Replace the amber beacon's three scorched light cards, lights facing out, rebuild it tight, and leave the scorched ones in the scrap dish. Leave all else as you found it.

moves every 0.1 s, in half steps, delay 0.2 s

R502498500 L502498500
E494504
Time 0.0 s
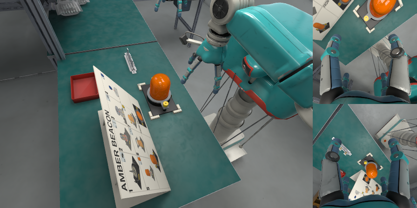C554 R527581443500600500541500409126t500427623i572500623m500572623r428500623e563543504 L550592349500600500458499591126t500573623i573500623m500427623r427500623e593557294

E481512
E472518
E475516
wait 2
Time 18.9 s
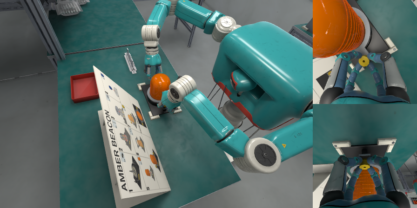C554 R512650399511592462594478474021t500483622i515500621m500517623r481500623e531595487 L526648359486592536580489559020t500517622i518500623m500484622r483500622e584612289

R502498502485398543500 L502498500515394457500t500497499
R502498500485398541500m500497499e500504502 L502498500515394457500t500496498m501502500
R502498500485396541500t500504498 L502498500517394459500t500495498m501501500
R502496500485396543500i497499499m499499500r510499496 L502498500517394459500
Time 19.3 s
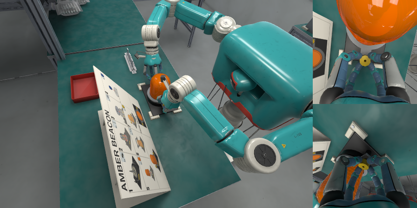C554 R512650399512592463588508547020t500482623i515500621m500515622r481500624e531597487 L526648359486592536510465593021t500519623i517500622m500484621r483500622e584612290

R502498500485398543500i496499499m499499500r509499496 L502498500515394457500i496501498m501501500r503501499e500510504
R502498500485398541500i496499498m499499500r508499496 L502496502515394457500
R502498502487396540500i495498498m499499500r507498497 L502498500517394459500t500494497i497501499m501501500r504501498
R502498502487398540500i495498498m499499500r506498498 L502498500517394459500i498501500m501502500r505501498
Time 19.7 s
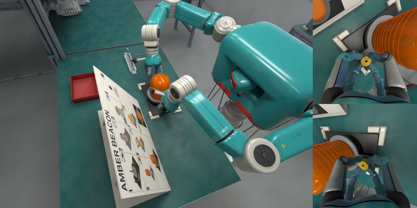C554 R512650399512592462525534591021t500481623i516500622m500516622r483500623e531599487 L526648359487592536432465564022t500519623i516500621m500484622r483500622e584614290

R502498502485398541500i494498497r505498498 L502498500515394459500i498501500r505501497
R502498502485396541500i494498497r504498498e500504500 L502498500515394457500i498501500r506501497
R502498502485396543500t500506497i493498497r504498499 L502498500517394457500i498501500m500503499r507501497
R502496500485396543500i492498496r502498500 L502498500517394457500i498501500r508501497
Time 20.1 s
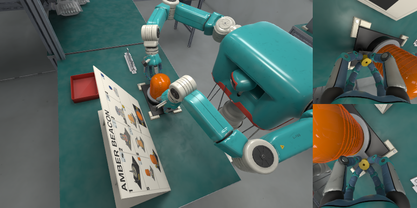C554 R512649399513592463447538576022t500481623i518500623m500516622r485500622e530601487 L526648359486592536401488493021t500517622i516500621m500483623r481500623e584614290

R502498500485398541500t500506497i492498496r502498500 L502498500515394457500t500497499i498501500r507501497
R502498500487398540500i492498496m501498499r502498500 L502498500515394459500i498501499r508501496
R502498502487398542500i491498496m501497499r502498500 L502498500515394459500i498501499r508501496
R502498502485396543500i491498496m501497499r502498500 L502498500517394457500i498501499m500505497r508501496
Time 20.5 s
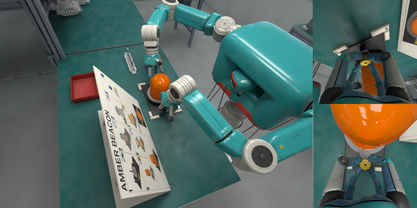C554 R512649399512592463402518512021t500483622i519500623m500517623r485500622e530603487 L526648359487592536437520425020t500516621i516500622m500483623r481500623e584615290

R502498502485398541500t500503499i491498496m501497499r502498500 L502498502517396459500i498501499r507501497e500514504
R502498500489414534500i491499495m502496498r502498499e500502500 L502498502513412466500
R502498500491434526500i491499496m502495498r503498499 L502498502509432474500t500499500i497501499m499508496r506501498
R502498502494462514500i491499496m502495498r503498499 L502498500506462486500
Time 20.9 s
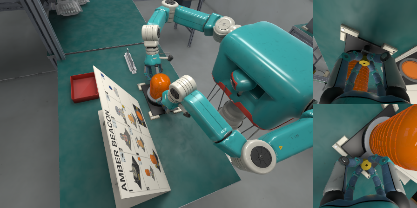C554 R512649399512592463419487442020t500485621i519500623m500518624r484500622e530605487 L527648359486592537513538408021t500515621i516500622m500481623r483500621e584617291

Rt500501500i491499496m502495498r503498499 L502498500504486494500i498500500m499507497r505500499
Ri491499496m502494497r503498499 Lt500499500i497500499m499507497
Rm502494497r503498499 Lm499507497r505500498
Ri493500497m502495498r502499499 Li497500499m500506498r504500499
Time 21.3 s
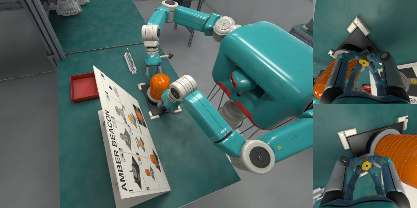C554 R512649399512592463436479426020t500485621i518500623m500518624r484500622e530605487 L527648359486592537538539416021t500515621i517500622m500481623r483500622e584617291

R502498502498504498500t500501500i498500499m501499500r501500500 L502500500502504504500t500499500i499500500m500502500r501500500
R502498502494508496500t500499500i501500500m500501500r499500500 L502500500504508506500t500501500i501500500m500499500r499500500
R500498502494512492500t500498500i502500500m500502500r498500500 L502498500506512508500t500503500i503500500m500498500r498500500
R500498502496518488500t500496500i503500500m500503500r496500500 L500498502504518510500t500504500i504500500m500497499r497500500
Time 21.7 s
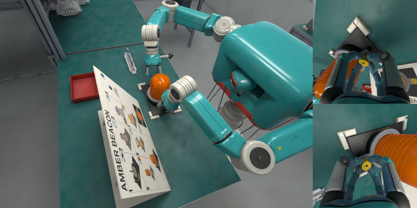C554 R512649399512591461434478428021t500485621i519500623m500519624r483500622e531605488 L527648359486591538534541415022t500515621i517500623m500480624r482500622e584618290

R500496500497530484500t500495500i504500500m500504500r495500500 L500498500503530516500t500504500i505500500m500497499r496500500
R502496502499544478500t500497500r496500500 L502498500501544524500t500503500i505500500m500496499
R502496500505564468500t500497501m500504499r496500500 L502496500493564534500t500504501m500498500r497500500
R502498500511582460500t500497501i502500500m500502499 L502496502487582540500t500504501r497500501
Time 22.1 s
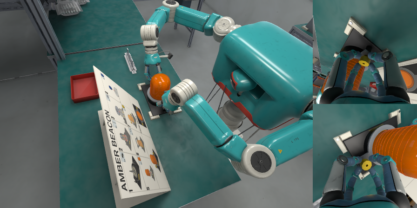C554 R512649400514589457418486444030t500480621i523500623m500523624r479500622e532606490 L527648359484589543510545411030t500520621i522500622m500477623r479500622e586620288

R500498500514594453500t500496502r497500501 L502496502484590545500t500503501
R502498502516598451500 L500496500484594547500t500502501i501500501r498500501
R502496502516600449500e500480498 L500496500482596549500
R502496500516602449500 L502498500482596549500
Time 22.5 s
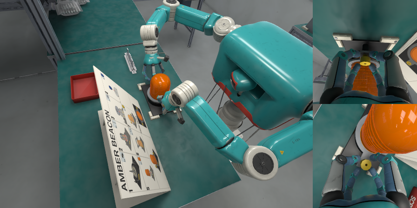C554 R512650399515588456402520507035t500476623i525500623m500525623r476500623e532604490 L527648359484588544442528423035t500524623i524500623m500475623r476500623e586619287

R500496500516602449500 L502498500482596547500e500502500
R502498500516602449500 L502498500482596547500
R500498502516602449500 L502498502484596547500
R502496502516602449500 L502496500484596549500
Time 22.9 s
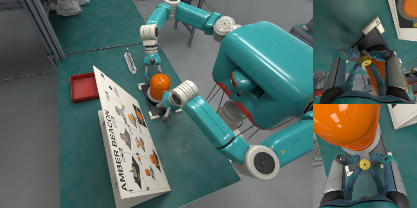C554 R512650399515588455447545571036t500476623i525500623m500525623r475500623e532601490 L527648359484588544402492480036t500524623i524500623m500475623r476500623e586618287

R502498502518602449500 L500496500482596549500
R502498500516602449500 L500496500482596549500
R502496500516602449500 L502498502482596547500
R502496500516602449500e500484498 L502498502484596547500
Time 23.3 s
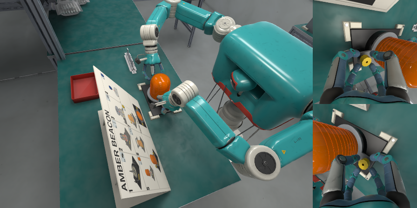C554 R512650400514588455527540587036t500476623i525500623m500525623r475500623e533599490 L526648359483588544422461549036t500524623i524500623m500475623r476500623e586617287

R502498500516600449500 L502496500484596547500
R502498500516602449500 L502498500482596549500
R502496502516602449500 L502496502482596549500
R502496502516602449500 L502496500482596547500
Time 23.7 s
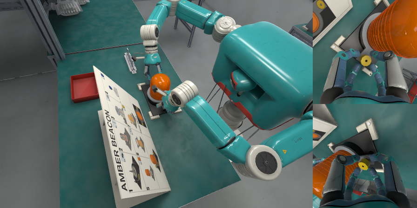C554 R512650399514588455589508544036t500476623i525500623m500525623r475500623e533596490 L527648359483588544489454588036t500524623i524500623m500475623r476500623e586616286

R502498500516602447500 L500498500484596547500
R500498500516600447500e500484496 L500498500484596547500
R500496500518602449500 L502498500482598549500
R502496500518602449500 L502496500482596549500
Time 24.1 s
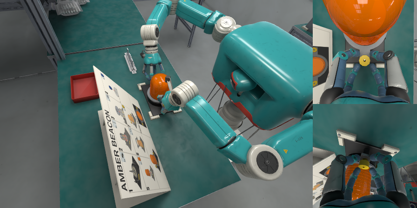C554 R512650400514588455591470471036t500476623i525500623m500525623r475500623e533594490 L527648359484588544563475574036t500524623i524500623m500475623r476500623e586615286

R502498500516602449500 L502496500482596547500e500504502
R500498502516598451500 L500496500482596547500
R502496500515582457500 L500498502484596547500
R502496500511564468500 L502498502484594547500
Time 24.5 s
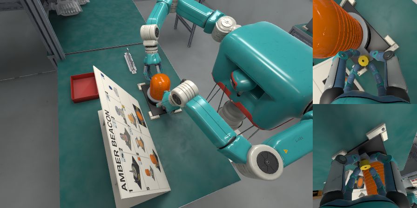C554 R512650399514588455531453417036t500476623i525500623m500525623r475500623e533591489 L527648359484588544598511514036t500524623i524500623m500475623r476500623e586615286

R502498502505536482500 L502498500485580541500
R502498502502512494500 L502496500487562530500
R502498500500502500500 L502496500493536518500
hold
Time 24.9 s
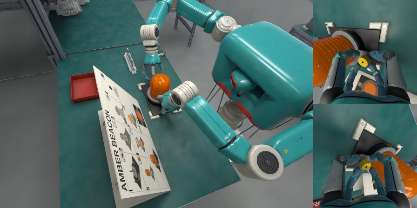C554 R512650400514588456498455411036t500476623i525500623m500525623r475500623e533590489 L527648359484588544582537457036t500524623i524500623m500475623r476500623e586615286

hold
L500496502500500500500
hold
hold
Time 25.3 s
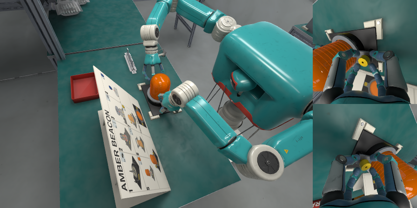C554 R512650399514588455498455411036t500476623i525500623m500525623r475500623e533590489 L527648359483588544578539451036t500524623i524500623m500475623r476500623e586615286

R502496502502494504500t500504500i496500500m500496500r504500500 L502498500498494496500t500496500i495500500m500504500r504500500
R502496500504488508500t500505500i495500500m500495500r505500500 L502498500496488492500t500495500i494500500m500505500r505500500
R502496500504482510500t500505500i495500500r505500500 L502496502496482490500m500505500
R502498500504476514500t500502500 L502496502498476486500t500499500i497500499m500503499r502500499
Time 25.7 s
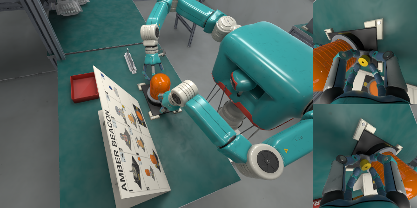C554 R512649399513590457503457410030t500479623i522500623m500522623r478500623e532590488 L526648359484589542581536454030t500521623i521500624m500478623r478500623e585614287

R502498500503462520500t500504499i494500498m500494498r506500498 L502498502499462480500t500495498i492500497m500508497r507500497
R502496500499444526500t500505498i493500497m500493497r507500497 L502498502501444474500r507500497
R500496500493424532500t500505498i493500497m500492497r507500497 L500496500507422468500i493500497r506500498
R502496502489408538500t500503499i497500499m500494498r505500498 L500496500513404462500t500499500i495500498m500505498r503500499
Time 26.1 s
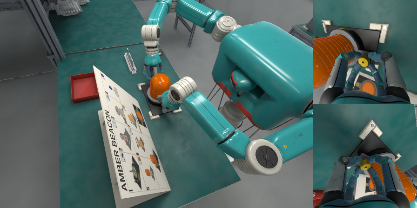C554 R512649399512592462534461415024t500483623i517500622m500520623r482500623e531591487 L527648359486592537595523479022t500517622i518500623m500482622r483500622e584612289

R502496502487400540500t500502499e500502500 L502498500515396459500r503500499
R502498502487398540500i499500500 L502498500515394457500t500498500i493500497r504500499
R502498502485398541500i498500500r506500497 L502498500515394457500t500498499
R502498502485396543500t500503499m500494498r508500497 L502498500517392459500
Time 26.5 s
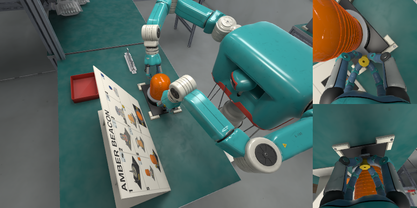C554 R512649399512592463589474464022t500483622i516500621m500519623r482500623e531592487 L527648359486592536586493550021t500517622i518500623m500483622r483500622e584611289

R502496502485396543500i497500499 L502496500517392459500e502512500
R502496500487396542500i498500499m499495498r508500496 L502496500517394457500m500502500
R502496500487398540500m499497499 L502498500515394457500t500496498
R504496502485398541500m499497499 L502498500515394459500i494501498r503501499
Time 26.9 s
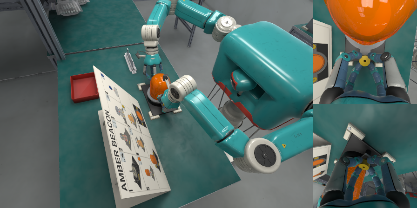C554 R512649399512592463592504538020t500483623i516500622m500517622r481500624e531594487 L526648359486592537520466592021t500518623i517500623m500484621r483500622e584613290

R502498502485398541500m499498499 L502498500515394459500i495501498m500501500r503501499
R502498502485396541500t500504498m499498500r508500497 L502498500517394459500i496501498r503501498
R502496502485396541500m499499500e500504502 L502498500517394459500i496501499r504501498
R502496502485398543500i497499499m499499500r507499497 L502498500517394457500i497502499r504502498
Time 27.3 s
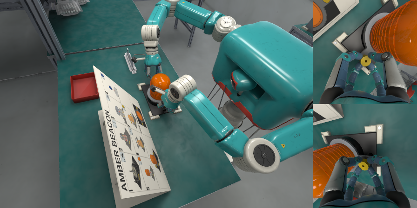C554 R512649399513592463536531588021t500482623i517500622m500516621r482500622e531597487 L526648359486592536441463572022t500519623i516500622m500483622r483500622e584613290

R502496502485398543500i497499499m499499500r506499498 L502498500517394457500i498502500r505502498
R502498502487398542500i496499499m499499500r505499498 L502498500515392457500t500495498i498502500r506502497
R502498502487398540500i496499498m499499500r504499498 L502498500515392457500i498502500r507502497
R502498502485396541500t500506497i495498498m499499500r504498499 L502496502517394457500i499502500m500501500r507502497
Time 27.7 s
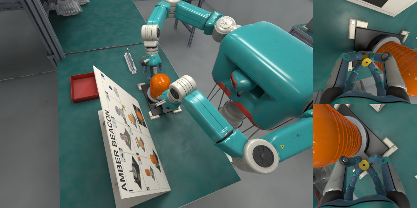C554 R512649399512592463457538582022t500481623i517500623m500517622r484500622e530599487 L526648359486592536401484502021t500518622i516500622m500483622r481500623e584614290

R500498502485396541500i494498497r503498499e500504500 L502496502517394459500i498502500r507502497
R500498502485398541500i495498498m500499500r501498500 L502498500515394459500t500497499i499502500m499500500r507502497
R500496502485398543500i493498497r502498500 L502498500515394457500t500499500i499502500m499500500r506501497
R502498502487398542500i493498497r501498500 L502498500517394457500i499502500m499501500r507501497
